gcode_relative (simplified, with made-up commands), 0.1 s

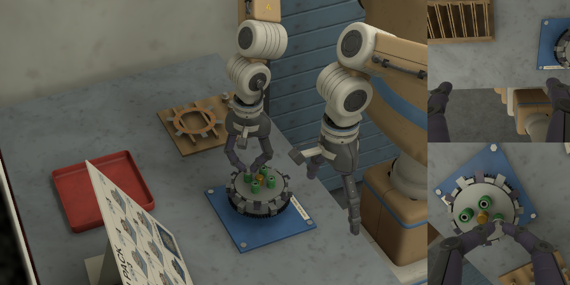R 384 -96 124, 0 0 -100, 81 -59 0, 7, tips 0 -12 146, 0 11 147. L 346 171 249, 0 0 -100, 0 -100 0, 126, tips 0 75 146, 0 -74 147. Base. Camera 862 920 1128, -28 -71 -64, -92 39 -3

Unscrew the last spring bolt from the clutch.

T1 G91 G1 X-0.3 Y0.2 Z0.2 A0.1 B0.2 C3.3 S10.8
T1 M100 (thumb) 0.0 -2.8 0.2
T1 M100 (index) 0.0 3.0 0.0
T2 G91 G1 X-0.2 Y0.5 Z0.0
